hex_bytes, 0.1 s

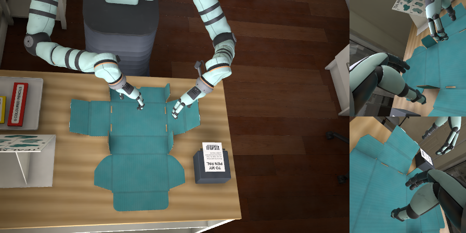R 53 1116 569, 2 100 -4, 91 -3 -41, 59, tips 13 5 104, 18 76 106, 3 77 105. L 235 1049 520, -5 98 -18, 75 16 64, 64, tips 13 -1 106, 18 -77 106, 3 -79 105. Base. Camera 1221, 18 89 42, 98 -19 0

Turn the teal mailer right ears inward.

8377967FF7E87E478087B8008267FC8007BF8018007D27FB85871985F7E17BD8C660F8017E980280082E801800832800800800800
